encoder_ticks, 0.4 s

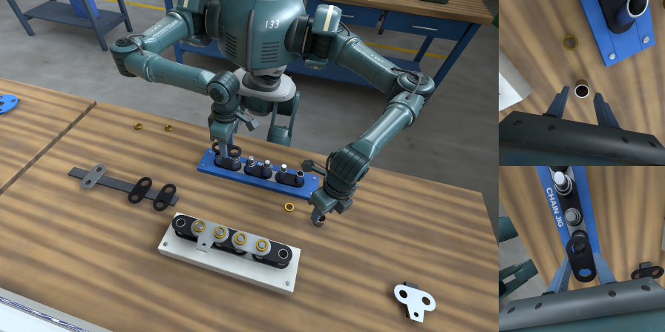R joints 90 12 -87 93 -90 93 -8, 423 21 99, 0 0 -100, 100 -1 0, 42. L joints 90 52 -95 81 -89 86 -100, 529 330 56, 0 0 -100, -77 64 0, 46. Torso joints 373. Base. Camera 908 215 673, -60 -15 -78, -29 96 4
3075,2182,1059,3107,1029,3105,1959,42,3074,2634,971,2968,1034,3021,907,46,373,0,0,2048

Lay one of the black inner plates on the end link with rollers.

3068,2181,1053,3107,1021,3099,1958,31,3058,2632,968,2961,1029,3008,903,46,373,0,0,2048
